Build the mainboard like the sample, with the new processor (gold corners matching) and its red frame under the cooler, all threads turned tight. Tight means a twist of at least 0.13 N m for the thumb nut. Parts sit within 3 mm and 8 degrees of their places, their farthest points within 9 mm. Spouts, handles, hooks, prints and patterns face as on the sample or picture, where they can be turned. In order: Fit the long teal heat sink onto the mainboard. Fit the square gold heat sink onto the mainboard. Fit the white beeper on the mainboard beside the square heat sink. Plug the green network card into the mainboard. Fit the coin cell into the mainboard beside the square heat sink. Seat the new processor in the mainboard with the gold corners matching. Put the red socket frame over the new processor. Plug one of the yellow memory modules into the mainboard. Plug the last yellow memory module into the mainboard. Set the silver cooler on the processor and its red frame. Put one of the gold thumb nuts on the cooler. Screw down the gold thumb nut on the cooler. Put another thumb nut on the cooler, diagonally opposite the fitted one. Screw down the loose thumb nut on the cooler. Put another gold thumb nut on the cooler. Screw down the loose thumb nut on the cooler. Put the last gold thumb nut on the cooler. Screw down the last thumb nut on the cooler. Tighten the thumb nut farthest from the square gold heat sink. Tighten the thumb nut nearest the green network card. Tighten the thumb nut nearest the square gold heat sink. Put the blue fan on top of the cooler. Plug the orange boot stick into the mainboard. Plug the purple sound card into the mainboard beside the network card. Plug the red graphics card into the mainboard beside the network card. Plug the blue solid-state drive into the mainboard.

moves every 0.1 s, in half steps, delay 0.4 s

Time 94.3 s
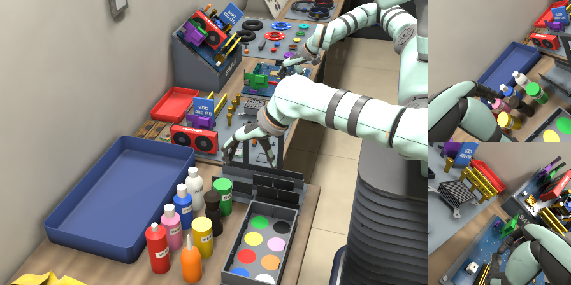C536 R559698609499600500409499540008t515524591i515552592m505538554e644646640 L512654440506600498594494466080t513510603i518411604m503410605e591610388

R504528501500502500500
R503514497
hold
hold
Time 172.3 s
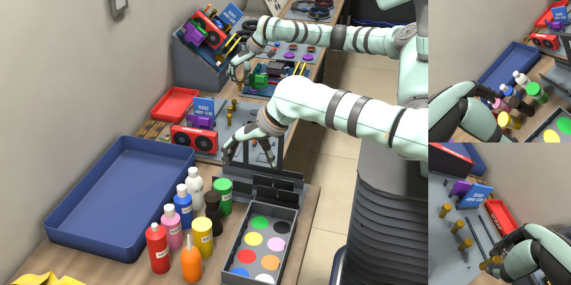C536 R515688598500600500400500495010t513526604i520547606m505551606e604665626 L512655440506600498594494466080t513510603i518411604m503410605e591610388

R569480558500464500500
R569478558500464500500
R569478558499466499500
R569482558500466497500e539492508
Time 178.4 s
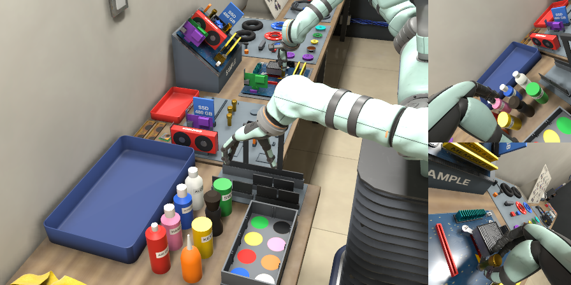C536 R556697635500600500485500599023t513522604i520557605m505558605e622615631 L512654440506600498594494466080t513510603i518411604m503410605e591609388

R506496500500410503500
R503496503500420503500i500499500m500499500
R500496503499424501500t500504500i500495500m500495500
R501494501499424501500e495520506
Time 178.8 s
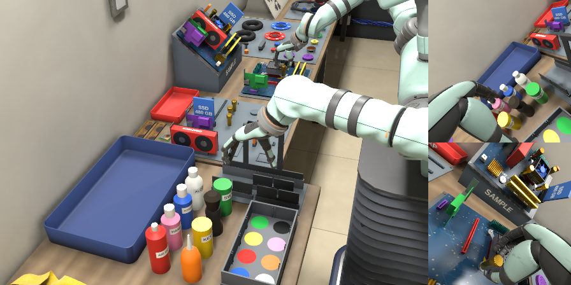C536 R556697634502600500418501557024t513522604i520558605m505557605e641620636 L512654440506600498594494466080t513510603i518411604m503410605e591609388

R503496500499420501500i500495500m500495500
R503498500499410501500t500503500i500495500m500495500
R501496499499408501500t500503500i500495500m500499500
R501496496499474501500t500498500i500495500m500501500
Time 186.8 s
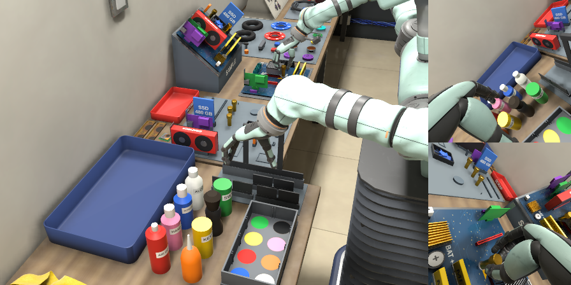C536 R556697635502600501402502483016t513525605i520554605m506553606e646623636 L512655440506600498594494466080t513510603i518411604m503410605e591609388

R503498497501578499500t501515495i499497498m499493497
R503494497501586501500
R500494497500580503500t502514495i499495498m500492497
R498496496499578501500t502515495i499494498m500491496
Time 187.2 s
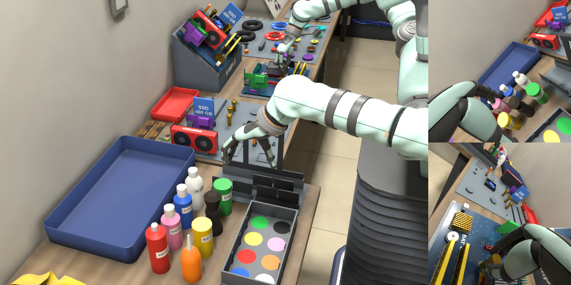C536 R556697635500600500421500439014t513525605i520551605m506551606e640627637 L512654441506600498594494466080t513510603i518411604m503410605e591610388

R498494496500576500500
R498494496501578501500
R500494497501588501500
R499494499501600501500
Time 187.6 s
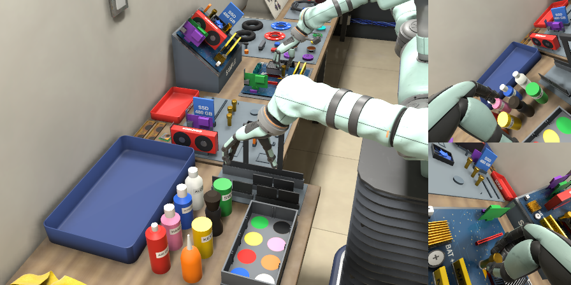C536 R556697635501600500400501497011t512528604i520551605m505551606e646624636 L513654440506600498594494466080t513510603i518411604m503410605e591610388

R499494499501606501500e419488492
R499494499501608501500
R499494501503610500500
R499494501503608500500t502514495m500492497
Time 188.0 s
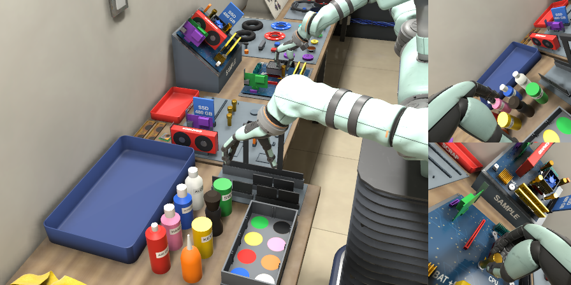C536 R556697635501600499418501557011t512528604i520551605m505551605e644623636 L512654441506600498594494466080t513510603i518411604m503410605e591610388

R500494500503588500500t501506498i500498499m500497499e416482468
R500494500501566499500t501500500i500501500m500501500
R501496499501556499500t500499500i500502500m500501500e443474465
R503498497500552500500t501499500i500502500m500502500e431446442
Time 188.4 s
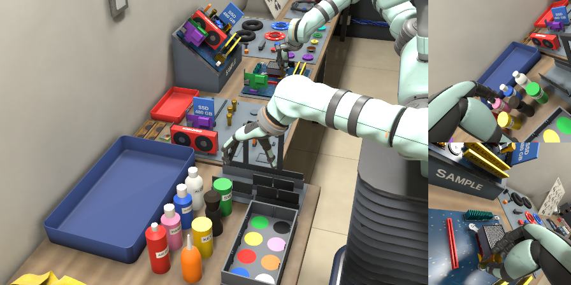C536 R556697635500600499486501599011t512527604i520550605m505551605e626621634 L512654440506600498594494466080t513510603i518411604m503410605e591609388

R500494500500504500500t501498500i500503500m500502500
R500490500500440500500t500496500i500504500m500504499e546508527
R506496500500404500500i500503500
R506496502500394503500t500498500i500501500
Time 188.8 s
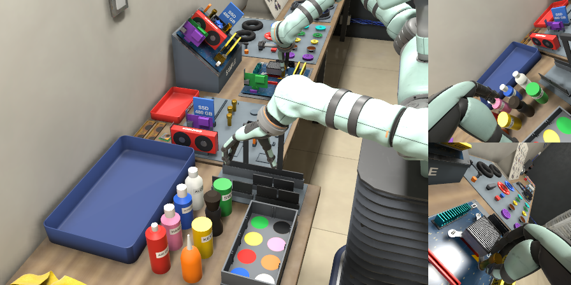C536 R556698635500600500536500593014t512526604i520552605m505553606e612617628 L512654440506600498594494466080t513510603i518411604m503410605e591609388

R503498500500392503500t500499500
R501498499500392500500i500501500
R501496499500392500500t501499500
R503496497499392501500i500501501
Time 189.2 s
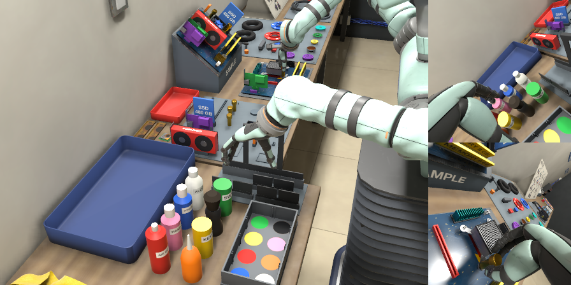C536 R556697635500600500491500600021t512522604i520556605m505557605e618614629 L512654440506600498594494466080t513510603i518411604m503410605e591609388

R504498498499400501500
R504498501499412501500
R501496501499420501500t500502500i500498500m500498500
R501496501499424501500t500505500i500494500m500496500
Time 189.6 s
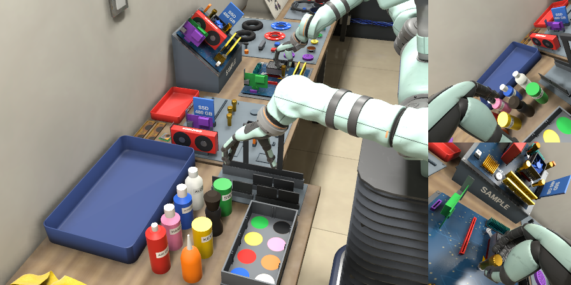C536 R556697634501600500421501562023t512522604i520556605m505557605e638620635 L512654440506600498594494466080t513510603i518411604m503410605e591609388

R501496501499424501500t500505500m500496500e492520506
R501496499499420501500t500505500i500494500m500496500
R503496497499408501500t500504500i500494500m500496500
R500496497500418503500t500501500i500498499m500501500
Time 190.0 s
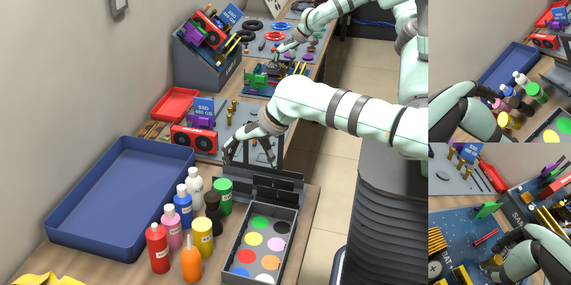C536 R556697634502600500400502501021t513522604i520556606m505556605e646622636 L512654440506600498594494466080t513510603i518411604m503410605e591609388

R500496497499492501500t500506498i499496498m500498499
R501498499500566500500t500513496i499495498m500496498
R503496497501588501500t500517493i499493497m500493497
R500496497501582501500t501515494
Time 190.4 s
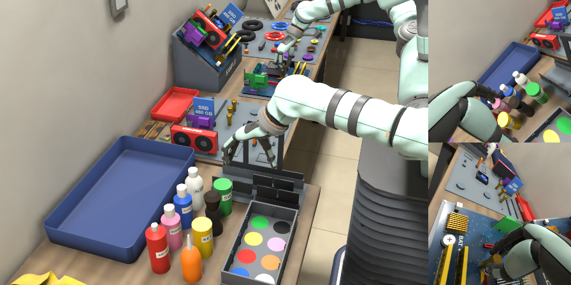C536 R556697635501600500419501441013t513526605i520550606m505552605e642627637 L512654440506600498594494466080t513510603i518411604m503410605e591609388

R499496499499576501500t502515495i498492497m499492497
R500494497499576501500i498493498
R499494499500578500500
R499496499501584501500
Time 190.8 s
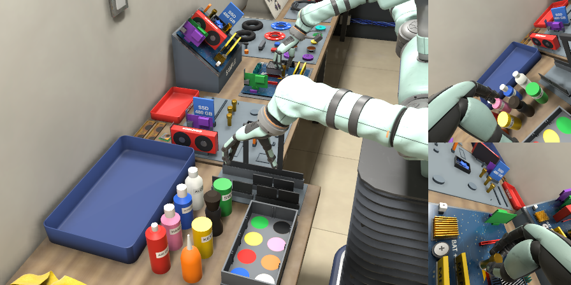C536 R557697635501600501402501479010t512528604i521549605m506553605e645625637 L513654440505600498594494466080t513510603i518411604m503410605e591609388

R500496500501596501500e449490497
R499494501501606501500
R499494501501610499500
R500496503501608499500
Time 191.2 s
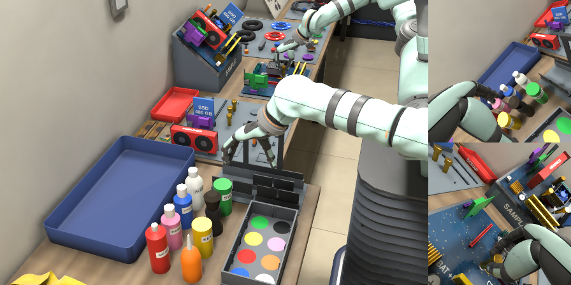C536 R556697634501600499407501536010t512528604i520549605m505552605e646624636 L512654440506600498594494466080t513510603i518411604m503410605e591609388

R501496501501608499500e399482472
R501494501501596499500t501508498i499497499m500497499
R501494501501574499500t499500500i500501500m500501500
R503496500501558499500t500499500e444486472
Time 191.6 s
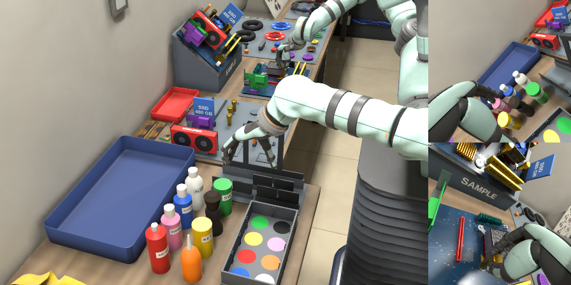C536 R556697635500600499460501592010t512528604i520548605m505552605e633622635 L512654440506600498594494466080t513510603i518411604m503410605e591609388

R505500497500552497500t501499500i500502500m500502500e430452446
R504496498500522497500t501498500i500502500m500502500e455450455
R501492501500460500500t500497500i500502500m500503500e525498511
R503496500500412500500t500496500i500507500m500504500e574526546
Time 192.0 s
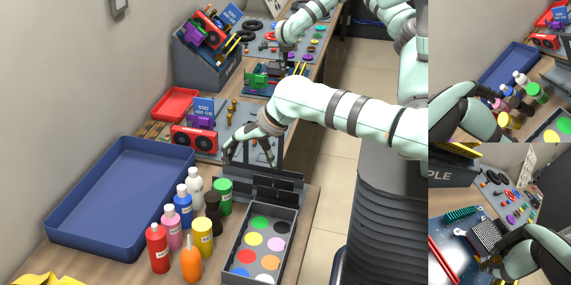C536 R555697635499600500523500597012t511526605i520549605m505553605e616619630 L512654440506600498594494466080t513510603i518411604m503410605e591609388

R504496501501396501500
R503498500500392500500i500504500m501501500
R501498499500390500500
R503496497499390501500
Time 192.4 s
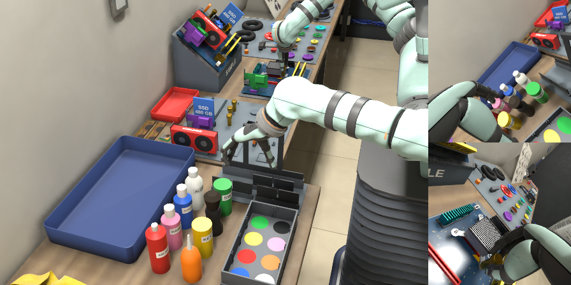C536 R555697635500600500517500599018t512524605i520552606m505556605e611613625 L512655440506600498594494466080t513510603i518411604m503410605e591609388

R504496498499392501500
R506498500499398501500
R503498500499408501500e531502501
R501496501499418501500t500501500i500499500
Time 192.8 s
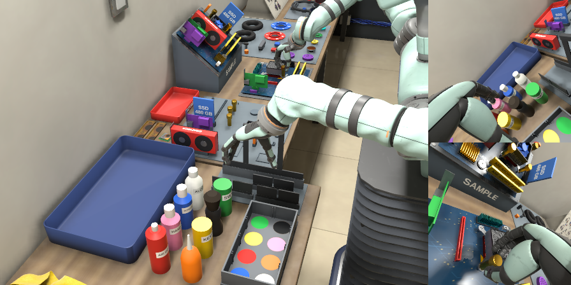C536 R556697635501600500440500580023t512522605i520557605m506558605e632619634 L512654440506600498594494466080t513510603i518411604m503410605e591609388

R501494501499424501500t500506500i500494500m500495500e504514504
R501496501499424501500
R503498503501422501500i500494500m500495500
R503496500501412501500t500501500i500494500m500495500
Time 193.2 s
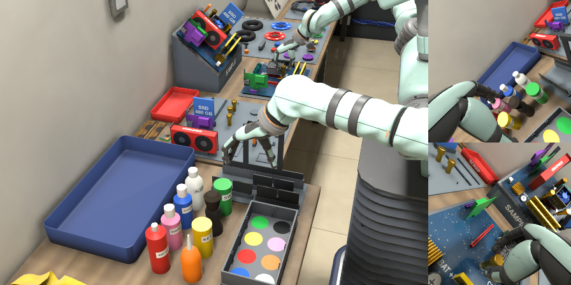C536 R556697634501600500402501519023t512522605i520557605m506557605e645621636 L512654440506600498594494466080t513510603i518411604m503410605e591609388

R503496497499402501500i500494500m500499500
R501496496497428503500t501506499i499497499m500498499
Rt501513496i498496497m499495497
R503496497500494500500t501519494i498495497m499493497
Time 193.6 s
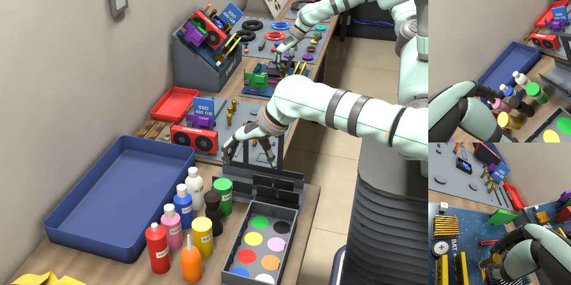C536 R557697635501600501408501462014t512526605i521552606m506553605e644624637 L512654440506600498594494466080t513510603i518411604m503410605e591609388

Ri499494497
Rt501516495i499494498
R500494497500504500500t501517494i499493498m500493497
R500496497500538500500
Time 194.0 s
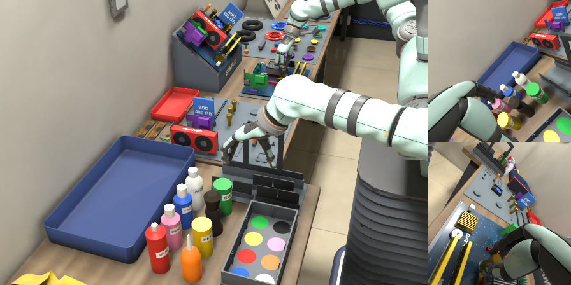C536 R556697635500600500431500428011t513527605i520549605m505551605e638628637 L512654441506600498594494466080t513510603i518411604m503410605e591609388

R500496497501580499500
R500496497501592499500
R500496497500584503500
R500496497499578501500
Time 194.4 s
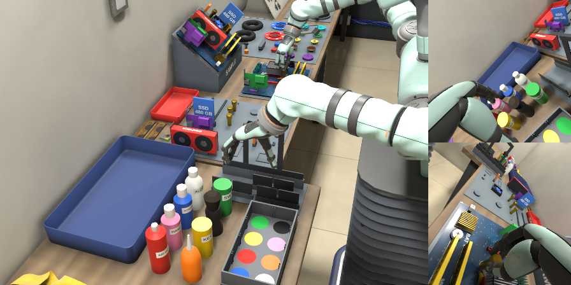C536 R557697635500600500428500431010t513527605i520549605m505551605e637628637 L512654441506600498594494466080t513510603i518411604m503410605e591609388

R499496499500576500500
R499496499500576500500
R499496499501582501500
R500496500501594501500
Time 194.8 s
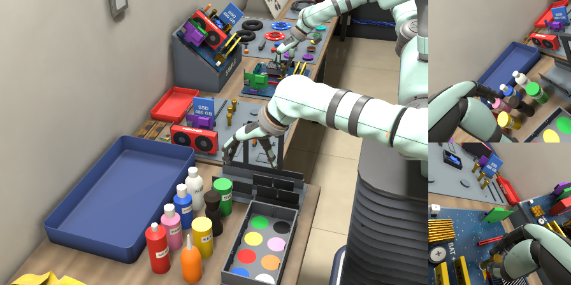C536 R556697635501600500401501489010t512528604i520549605m505552605e646625637 L513654440506600498594494466080t513510603i518411604m503410605e591609388

R499496501501604501500e432492496
R499496501501608499500
R500496503501610499500
R500496503501608499500e399484475
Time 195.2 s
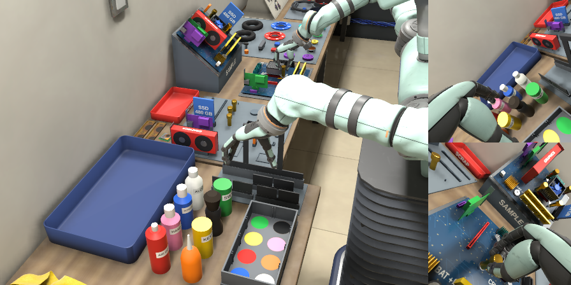C536 R556697634501600499412501547010t511528604i520548605m505552605e645623636 L512654440506600498594494466080t513510603i518411604m503410605e591609388

R503496503503600497500t502511497i499496499m500494498
R503496503503580497500t500503500i500499500m500499500
R503496503501562499500t500499500i500501500m500501500
R504498498500554497500t500499500i500502500m500502500e435464456
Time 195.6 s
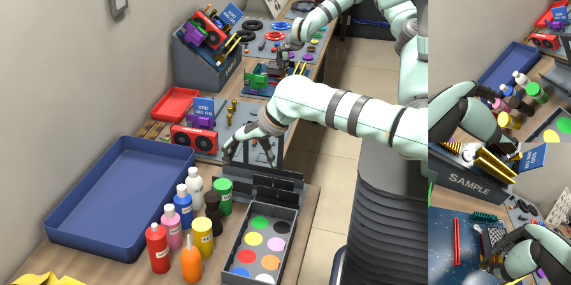C536 R556697635499600499474501597010t511528604i520548605m505552605e630621635 L512654440506600498594494466080t513510603i518411604m503410605e591609388

R504498498500538497500t501499500i500503500m500502500e435440440
R503494500501478499500t500498500i500502500m500502500e499482492
R503494500500420500500t501495500i500506500m500504500
R504496501500398503500i499507500m500504500
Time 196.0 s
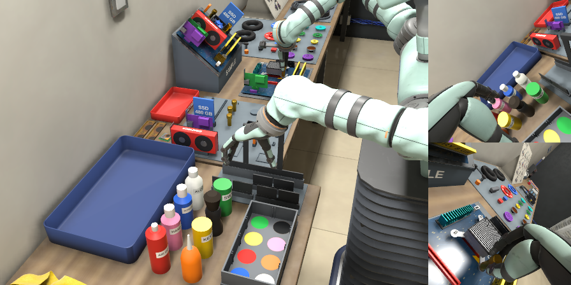C536 R556697635500600499530501595013t511526605i521549605m505553605e614618629 L512655440506600498594494466080t513510603i518411604m503410605e591609388

R503496500500392503500i499505500m500502500
R501496499500392500500t501499500m500499500
R501498499500392500500m500499500
R501498499499390501500i500499500
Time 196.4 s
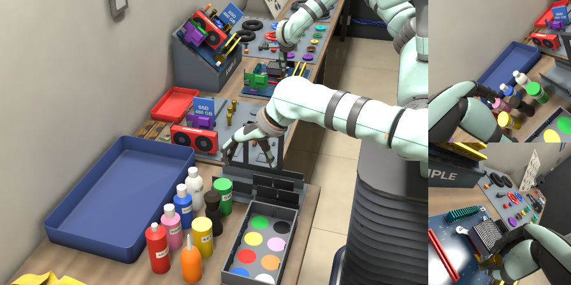C536 R556697635500600500503500600020t511523605i521554605m505557605e615613627 L512655440506600498594494466080t513510603i518411604m503410605e591609388

R504496498499392501500
R506496500500406503500
R504496501500416503500
R501496501500422500500t500506500i500495500m500495500
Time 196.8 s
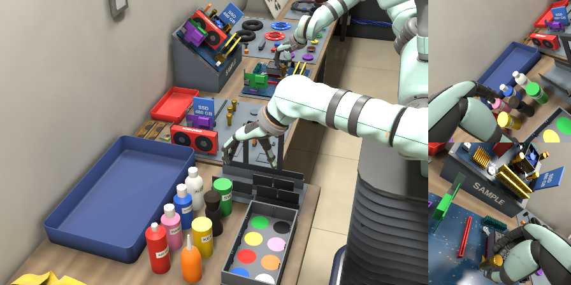C536 R556697634501600500430501571024t512521605i520558605m505557605e635619635 L512654440506600498594494466080t513510603i518411604m503410605e591609388

R500496503500424500500e498518506
R501496501499422501500t500507500i500494500m500494500
R504496501499416501500i500494500m500494500
R501496499499402501500t500500499i500494500m500499500
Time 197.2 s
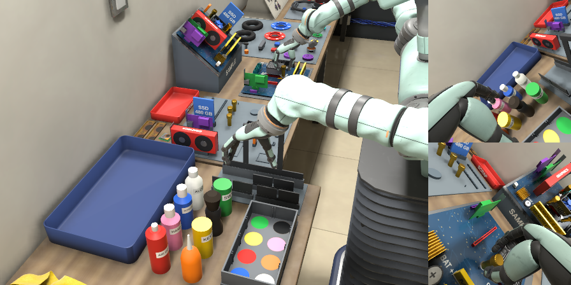C536 R556697634501600500400501509023t512521605i520557605m505557605e646622636 L513654440506600498594494466080t513510603i518411604m503410605e591609388

R501496496497442503500t500505498i500497499m500497498
R500498497499528501500t501512496i499496498m500495497
R501496499501580499500t501518494i499496497m500494497
R503494497501586501500t501515495i499496498m500495498
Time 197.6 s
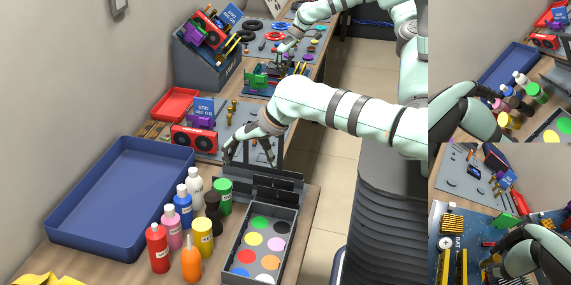C536 R557697635501600501413501450013t513527605i520551606m505552606e643626637 L512654440506600498594494466080t513510603i518411604m503410605e591609388

R500496497500580503500t501516495i499494498m500493497
R500496497499578501500t502516495i498493498m500492497
R500494497500576500500
R497494497501578501500t502517494m499491496
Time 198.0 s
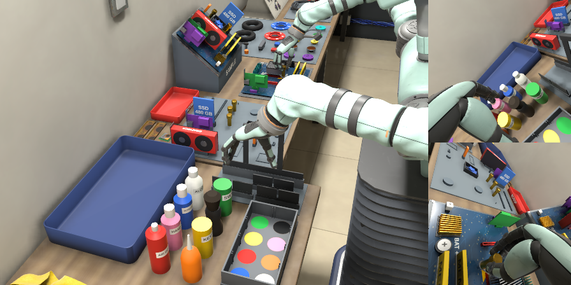C536 R557697635501600500405501470011t513528604i520550605m505552605e644626637 L513654440506600498594494466080t513510603i518411604m503410605e591609388

R499496499501590501500
R500496500501600501500e439492497
R499494501503606500500
R499494501501608499500
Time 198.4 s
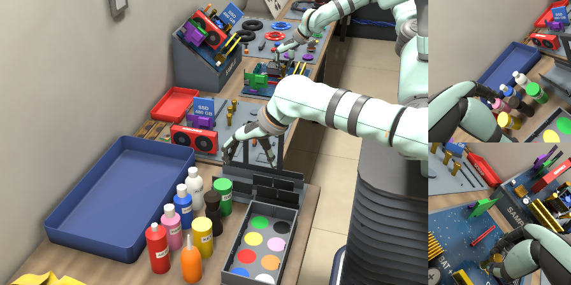C536 R556697635501600499404501527011t512528604i520550605m506552605e647624636 L512654441506600498594494466080t513510603i518411604m503410605e591609388

R499496501501608499500e399484478
R501494501501606499500t502514495i499495498m500494497
R501494501503588497500t501505498i500498499m500498499
R501494501503566497500t500499500i500501500m500501500
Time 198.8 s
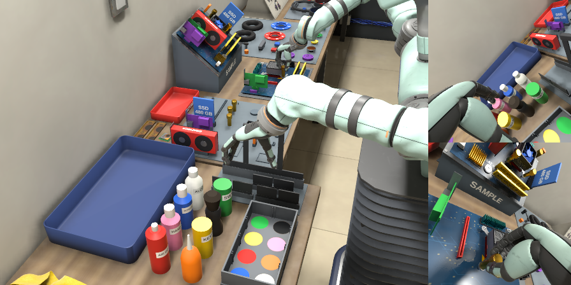C536 R556697635500600499449501586010t512528604i520549605m505552605e636622636 L512654440506600498594494466080t513510603i518411604m503410605e591609388

R504496498500554497500t500499500m500501500e440472463
R504498498500548497500t501499500i500502500m500502500e431440439
R503494500501498499500t501498500i500502500m500502500e481466476
R500492500501434501500t501495500i500505500m500505500e550512531
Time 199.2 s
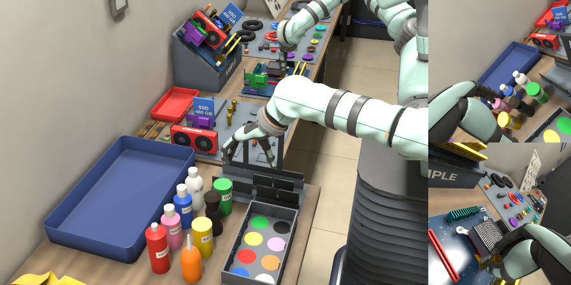C536 R556697635500600500518500598012t512527604i520550605m505552605e617619631 L512655440506600498594494466080t513510603i518411604m503410605e591609388

R504498501500400500500i500505500e585530551
R504496501500392500500t500497500
R503496500499392501500m501500500
R501496499499392501500
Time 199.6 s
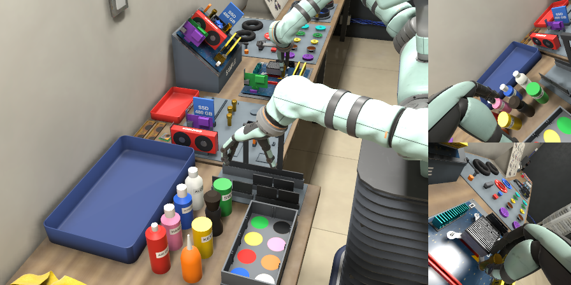C536 R555697635500600500528500596016t512525605i520553605m505555606e609612624 L512655440506600498594494466080t513510603i518411604m503410605e591609388

R503496497501392501500
R504498498500392500500
R503498500499400501500
R504496501499414501500
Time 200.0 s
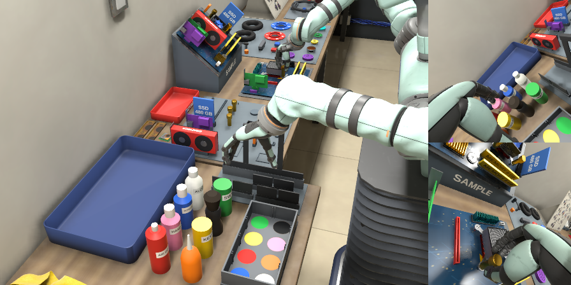C536 R556697635501600499450501587024t513521605i520557605m505558605e629618633 L513654440506600498594494466080t513510603i518411604m503410605e591609388

R504496501499422501500t500503500i500497500m500497500
R501496501499422501500t500506500i500495500m500495500
R500496503500422503500m500495500e491524508
R503496500501420501500t500505500i500495500m500495500
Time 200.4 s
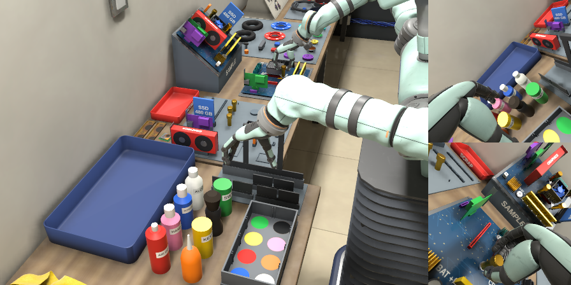C536 R556697634501600500404501528023t513521605i520557605m506557605e644622636 L512654440506600498594494466080t513510603i518411604m503410605e591609388

R504496498499408501500t500499500i500495500m500495500
R501496496499422501500t500499500i500495500m500499500
R501496496499500501500t500505498i499498499m499497498
R503498497500570500500t501514496i499497498m499496497
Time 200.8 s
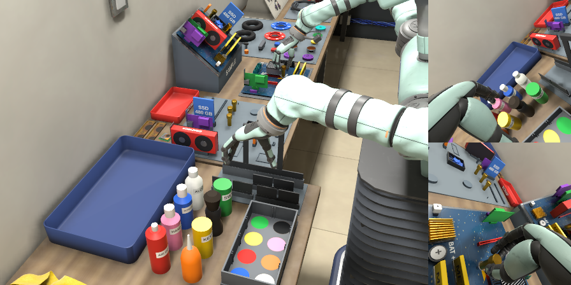C536 R556697635501600501404501471015t513525605i520553605m506553605e645624637 L512654440506600498594494466080t513510603i518411604m503410605e591609388

R504496498500588500500t501519494i499495498m499493497
R501496499500582500500i499494498m500492497
R498496496500576500500t502515495i499493498
R498496496501576501500m500490496
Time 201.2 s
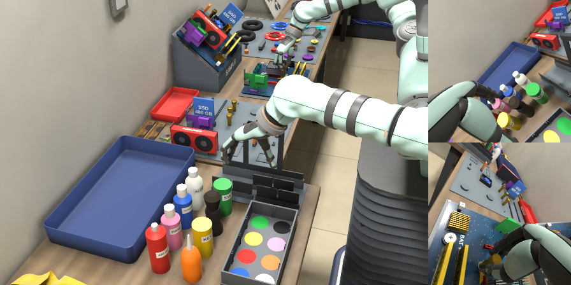C536 R556697635501600500414501450013t513525604i520550605m505551605e641628637 L512655441506600498594494466080t513510603i518411604m503410605e591609388

R499496499501576501500e486492498
R499496499501584501500t503515495m499491496
R499494499501598501500
R497494500501606501500
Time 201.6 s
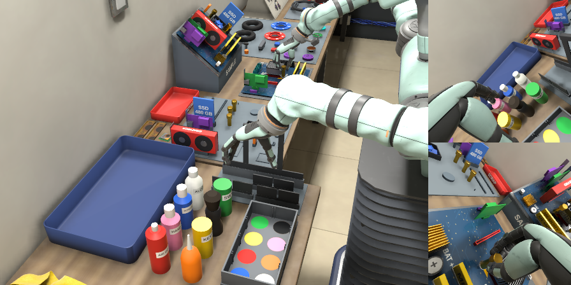C536 R556697635501600500400501509010t512528604i520550605m506552605e647624637 L512654440506600498594494466080t513510603i518411604m503410605e591609388

R499496501501608501500e410484487
R500496500503608500500
R500494500503608497500m500492497
R501494501501594499500t501507498i499497499m500496499
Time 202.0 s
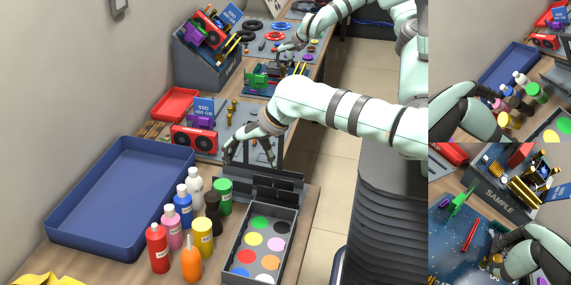C536 R556697635500600499428501570010t512528604i520549605m505552605e641623636 L512654440506600498594494466080t513510603i518411604m503410605e591609388

R501494501501572499500t500499500i500501500m500500499
R503496500501556499500m500501500e440482468
R503498497500552497500t500499500i500502500m500502500e428446442
R503496500501540499500t500498500i500502500m500502500e435440437
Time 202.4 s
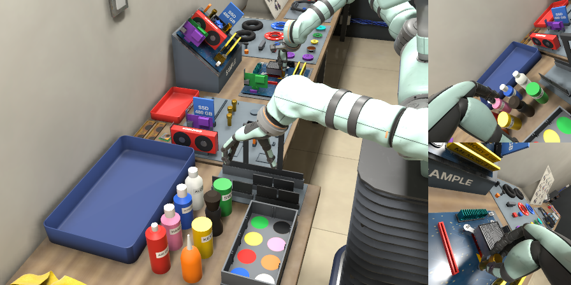C536 R556697635500600499500501600010t512528604i520549605m505552605e622620633 L512655440506600498594494466080t513510603i518411604m503410605e591609388

R501490501503520500500t500497500i500503500m500503500
Rt501496500i500505500m500504500
Rm500502500
hold
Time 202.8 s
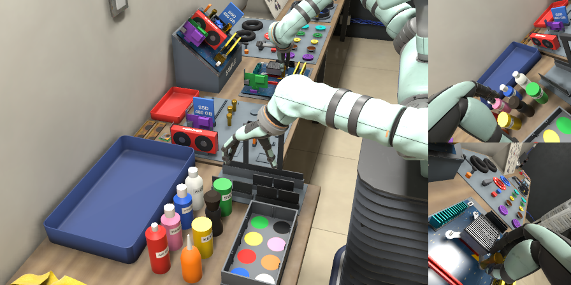C536 R556698635500600500542500591015t512526605i520551605m505554605e609614625 L512654440506600498594494466080t513510603i518411604m503410605e591610388

hold
R501500499499454499500e538528536
R501498499497410500500
R504494501500394503500
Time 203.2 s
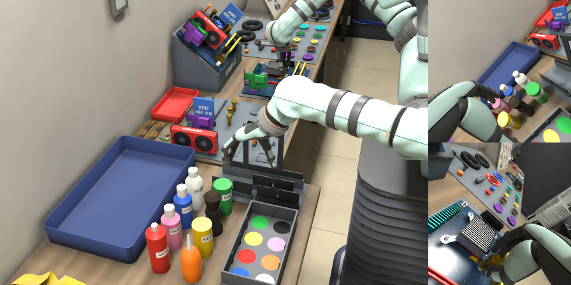C536 R556697635500600501547499588022t513522605i520556605m505557605e605609620 L512654440506600498594494466080t513510603i518411604m503410605e591609388

R503496500500392503500
R503498497499392501500
R503498497500390500500
R501496499500390500500
